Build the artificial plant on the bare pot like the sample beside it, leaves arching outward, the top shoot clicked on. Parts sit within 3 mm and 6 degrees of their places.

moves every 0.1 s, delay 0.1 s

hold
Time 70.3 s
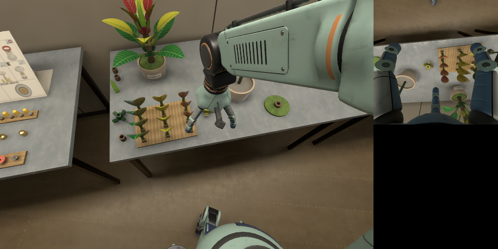C563 R516620317500600500409500541142t500418647i571541647m429541647e541508251 E524563

Rt500498499i502501499m498501499
Rt500490495i509505495m491505495
Rt500481488i518510489m482510489
Rt500477483i522513484m478513484
Rt500482485i517510486m483510486
hold
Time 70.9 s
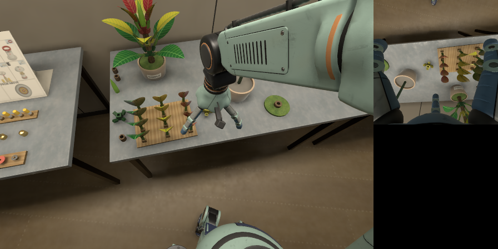C563 R516620317500600500409500541142t500395631i591553633m409553633e541508251 E524563

hold
Ri502501498m498501498
hold
B501501502
B504504506
B507509512
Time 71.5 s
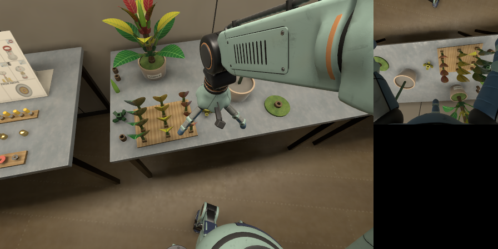C563 R516619318500600500409500541142t500391627i596555629m404555629e541508252 E524563

B511514518
B515519524
B518523529
B520526533
B523529538
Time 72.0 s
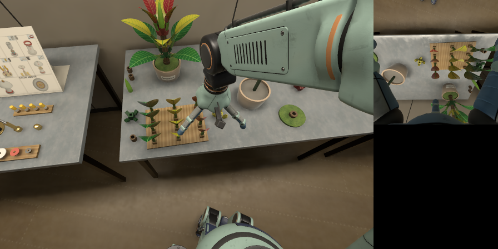C563 R516620317500600500409500541142t500391627i596555629m404555629e541508251 E524563

B525532542
B526535545
B528537548
B529538549
B529538549
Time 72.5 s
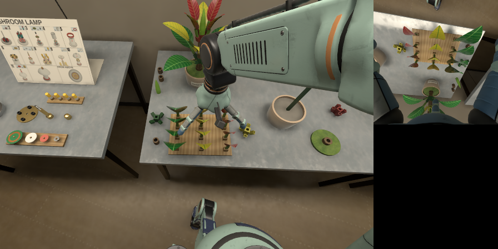C563 R516620317500600500409500541142t500391627i596555629m404555629e542508251 E524563

B530540551
B529539551
B529538550
B527536547
B526534544
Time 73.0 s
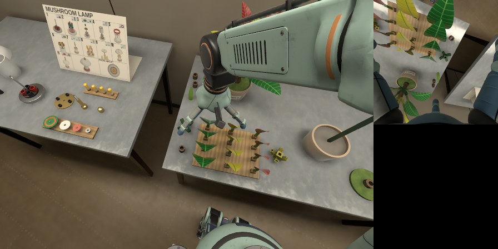C563 R516620317500600500409500541142t500391627i596555629m404555629e541508251 E524563

B524531540
B522528536
B519524531
B516521527
B513517522
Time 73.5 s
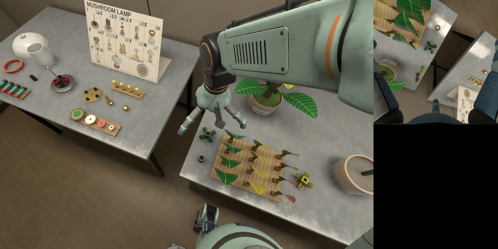C563 R516620317500600500409500541142t500391627i596555629m404555629e541508251 E524563

B510512516
B506507510
hold
hold
hold
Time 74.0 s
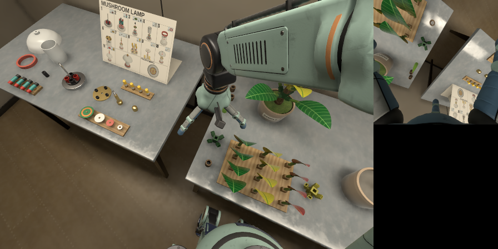C563 R516620317500600500409500541142t500391627i596555629m404555629e541508251 E524563

hold
hold
hold
hold
E498499
E482496
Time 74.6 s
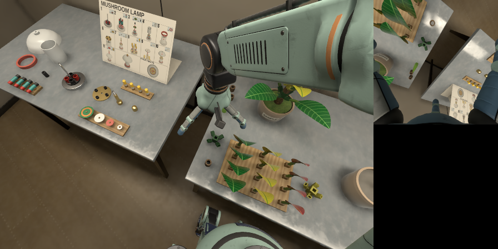C563 R516620317500600500409500541142t500391627i596555629m404555629e541508251 E524563

E452489
E418481
E391474
E378471
E382472
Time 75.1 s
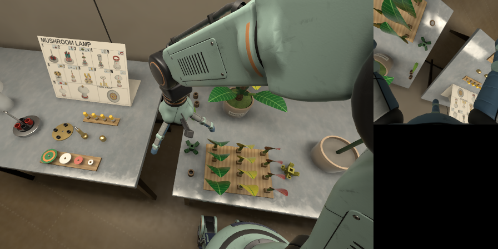C557 R480621316500600500400500500142t500391627i596555629m404555629e530510266 E500557

E404477
E439486
hold
hold
hold
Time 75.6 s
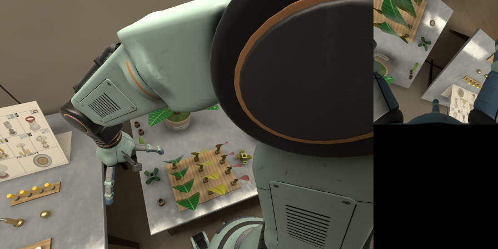C552 R452623303500600500406500466142t500391627i596555629m404555629e517511273 E480553

hold
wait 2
R515503504500501500500i499500500m501500500
R532507509500503500500t500501500
R548510513500504500500t500504503i495497504m505497504
R559512517500505500500t500501501i500500501m500500501
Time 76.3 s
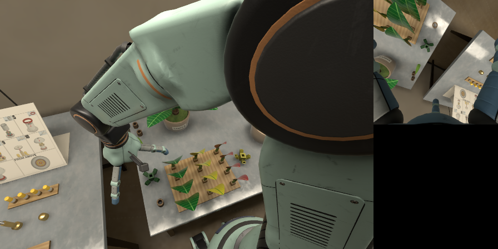C552 R461625306500600500405500468142t500392627i593554630m407554630e523509272 E480553

R564513518500506499500t500501501i500499500m500499500
R565514518500506499500t500501501i499500500m501500500
R565514518500506499500t500506504i492495506m508495506
R566514518501506499500t500502502i498499501m502499501
R565514518501506499500t500507505i491495507m509495507
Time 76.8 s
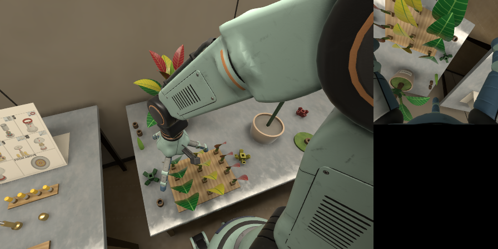C552 R496632315499600499402499479142t500396631i589552633m411552633e535506270 E480553

R566514518500506498500t500498499i501501499m499501499
R566514519500506498500t500504503i494497504m506497504
R565514518501506498500t500498499i502501498m498501498
R566515518501506499500t500504503i495497503m505497503
R565514518500506499500t500506503i492495504m508495504
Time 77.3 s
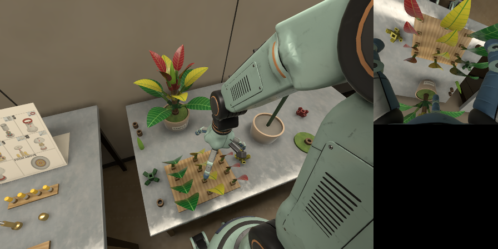C552 R531640324500600499401500490142t500399633i586550636m414550636e540507276 E480553

R567514519500506498500t500505503i494496504m506496504
R566514518500505498500t500501501i501500499m499500499
R566514518501505498500t500497499i506504496m494504496
R566515518501506498500t500498500i505503497m495503497
R567515518500506498500i503502498m497502498
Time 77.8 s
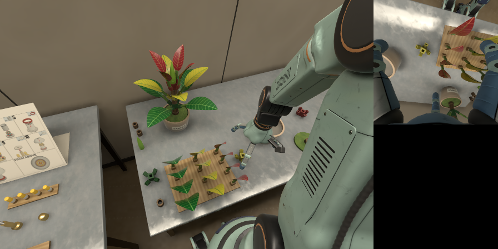C552 R566647333500600500400500500142t500402635i584548637m416548637e552513291 E480553

R567515518500506499500i500500501m500500501
R566514518500506499500t500501501i499500500m501500500
R565514518500506498500t500502501i499499501m501499501
R565514518501506498500t500502502i499499501m501499501
R566515518501506499500t500501500
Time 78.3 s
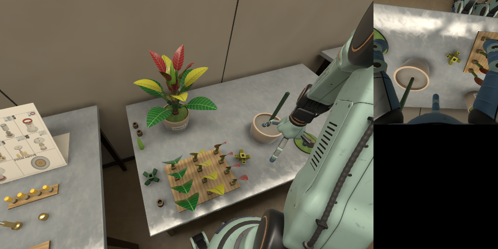C552 R601655343501600499401501512142t500402636i584549637m416549637e571524303 E480553

R567515519500506499500t500507504i491495505m509495505
R566515519500506498500t500501501i499499501m501499501
R565515518500506498500t500508505i490494506m510494506
R564514518501506499500t500500501i501501500m499501500
R565514518501505499500t500508503i490494505m510494505
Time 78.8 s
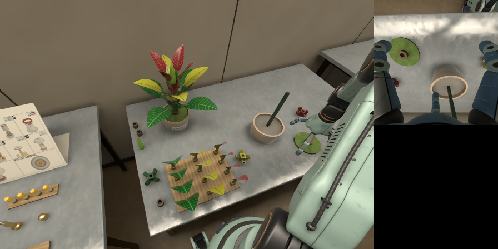C552 R637663352501600499403502523142t500408640i578545641m422545641e592542311 E480553

R565515518500505499500t500498499i502502499m498502499
R562518517500506499500t500499499
R556521516501506499500
R543528513501504499500t500499500i503501499m497501499
R528532508
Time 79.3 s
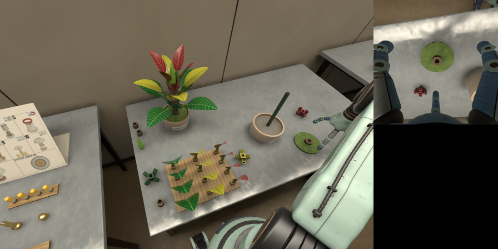C552 R669672361501600499406501533142t500408640i579546641m421546641e611572313 E480553

R514526505501501498500
R505518503
R501509501
R500503500500500500500
hold
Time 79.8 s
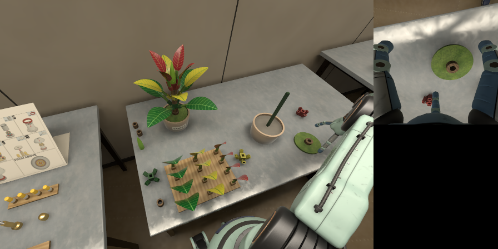C552 R675682362502600499406503534142t500408641i580546641m420546641e613581314 E480553

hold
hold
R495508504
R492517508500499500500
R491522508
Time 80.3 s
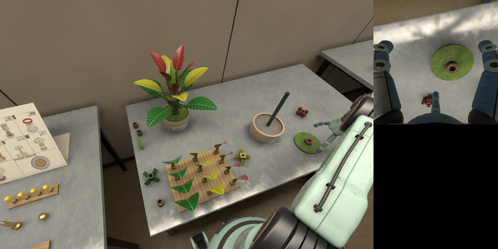C552 R673685364502600499406502533142t500408641i580546641m420546641e613584315 E480553

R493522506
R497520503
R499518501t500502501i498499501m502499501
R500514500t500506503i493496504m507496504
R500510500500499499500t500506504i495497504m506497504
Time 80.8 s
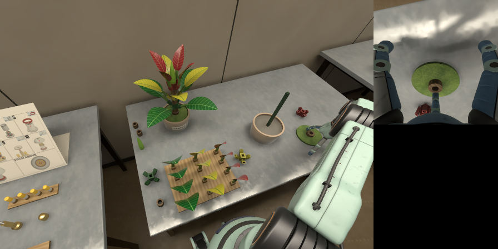C552 R671695366502600499406502533142t500410642i578545642m421545641e612592316 E480553

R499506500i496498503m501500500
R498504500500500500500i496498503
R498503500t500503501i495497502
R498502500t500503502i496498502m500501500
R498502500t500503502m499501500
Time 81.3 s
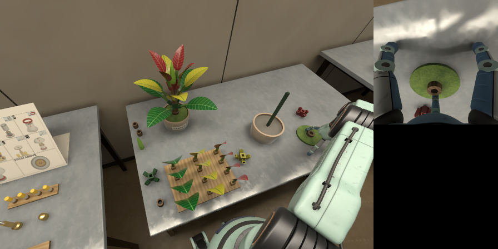C552 R671697366503600500406502533142t500416645i571541646m420545641e612592316 E480553

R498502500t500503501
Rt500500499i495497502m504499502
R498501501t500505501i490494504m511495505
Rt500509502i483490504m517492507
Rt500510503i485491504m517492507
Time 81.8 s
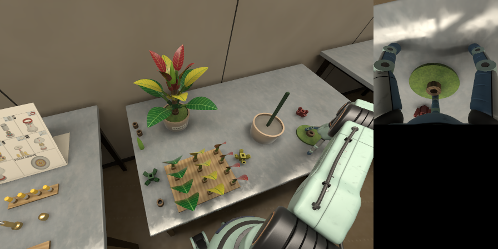C552 R671696366503600500406502533142t500422647i565537649m422544642e612591317 E480553

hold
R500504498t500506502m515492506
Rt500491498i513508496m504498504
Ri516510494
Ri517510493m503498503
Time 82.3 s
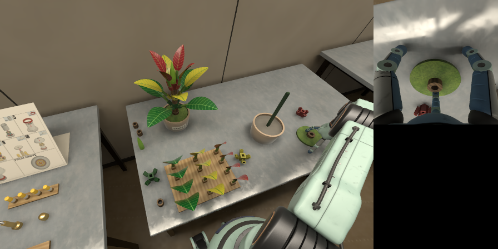C552 R671696366502600501406502533142t500422648i566538649m427543645e612591316 E480553

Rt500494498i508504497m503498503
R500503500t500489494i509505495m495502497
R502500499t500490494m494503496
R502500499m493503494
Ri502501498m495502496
